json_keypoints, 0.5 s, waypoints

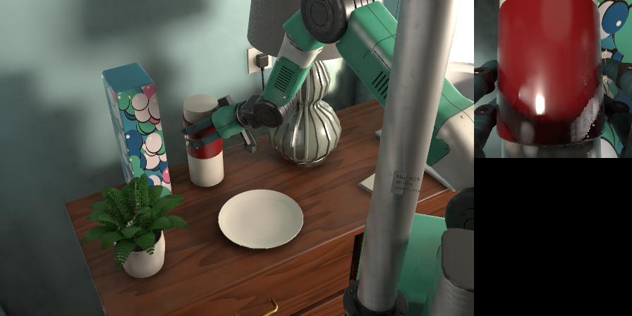R 420 603 164, 28 80 -53, -94 34 0, 84, tips 19 -52 148, 18 48 147, -18 47 148, -18 -51 147. Camera -549 175 854, 76 27 -60, 30 -95 -4
{"arm": {"points": [385.9, 507.2, 228.2, 468.9, 585.3, 164.2, 371.2, 620.2, 164.1], "thumb": [18.6, -52.2, 147.6], "index": [18.4, 47.5, 147.4], "middle": [-18.4, 46.6, 147.5], "ring": [-18.4, -50.8, 147.2]}}

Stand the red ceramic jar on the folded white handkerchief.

{"arm": {"points": [385.6, 506.4, 269.2, 461.7, 587.4, 205.8, 378.1, 617.2, 205.7], "thumb": [18.4, -28.2, 146.1], "index": [18.4, 8.1, 140.2], "middle": [-18.4, 8.6, 140.3], "ring": [-18.4, -8.1, 140.1]}}
